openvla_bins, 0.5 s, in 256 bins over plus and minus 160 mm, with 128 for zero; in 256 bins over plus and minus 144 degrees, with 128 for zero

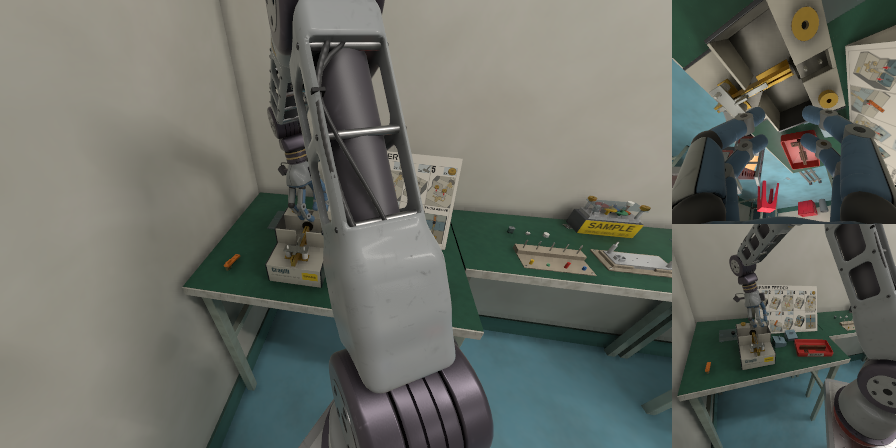R -66 -36 737, 21 86 46, 59 -49 64, 41, tips 18 -28 146, 18 28 146, -18 28 147, -18 -28 147. Base. Head -50 37. Camera 1388, 0 -80 -60

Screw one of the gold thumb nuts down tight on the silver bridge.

154 106 167 128 92 100 82 128 128 128 128 128 128 128 128 128 128 128 128 128 128 128 128 128
